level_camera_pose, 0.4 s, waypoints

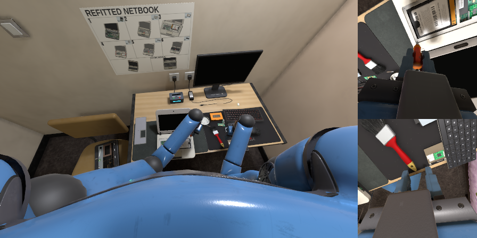R 336 759 289, -1 100 -1, 99 1 -10, 32. L 85 749 320, 0 100 0, -89 0 46, 20. Base. Head -5 60. Camera 1614, 0 87 50, 100 0 0
R584690322499600499599501490032 L521687330500600500411500546020 B500500500 E500500

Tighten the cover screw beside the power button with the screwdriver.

L521687330500600500405500468000
